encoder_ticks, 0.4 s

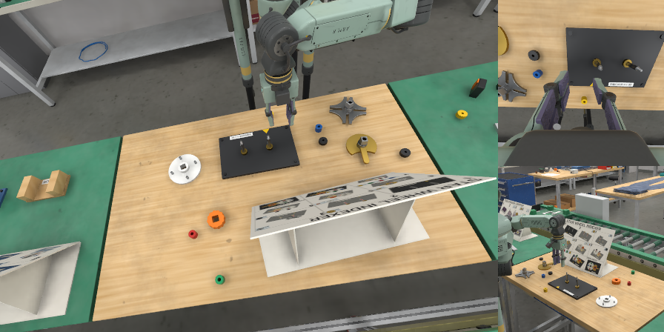R joints -57 105 67 128 64 98 102, 559 -67 134, 1 0 -100, 3 -100 0, 42. Torso joints 608. Base. Camera 1009 -139 674, -50 -6 -86, 13 98 -14
1404,3244,2810,3502,2777,3163,3211,42,608,0,0,2048

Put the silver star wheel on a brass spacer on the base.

1146,3224,2759,3571,2740,3177,3272,42,609,0,0,2048
